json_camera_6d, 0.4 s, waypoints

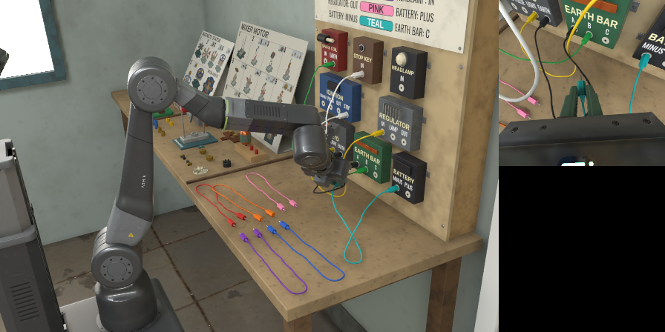R 230 39 1356, 42 37 83, 85 17 -50, 13. Base. Camera 1541, -6 -91 -42
{"arm": {"position": [0.230, 0.039, 1.356], "rotation": [0.327, -0.915, 0.238, 0.849, 0.173, -0.500], "gripper": 0.013}, "base": [0.000, 0.000, 0.000]}

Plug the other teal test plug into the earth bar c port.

{"arm": {"position": [0.266, 0.022, 1.364], "rotation": [0.535, -0.842, 0.067, 0.581, 0.310, -0.753], "gripper": 0.000}, "base": [0.000, 0.000, 0.000]}
